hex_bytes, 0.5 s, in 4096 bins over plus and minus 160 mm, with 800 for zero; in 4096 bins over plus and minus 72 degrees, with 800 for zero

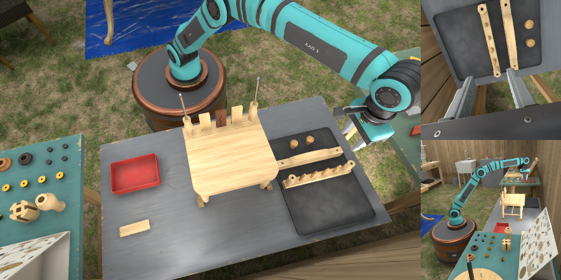R 360 633 325, 0 100 0, -22 0 97, 46. Base. Camera 970, -5 88 46, 100 6 0

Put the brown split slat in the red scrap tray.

A49A7648289E7B38579B0800800800
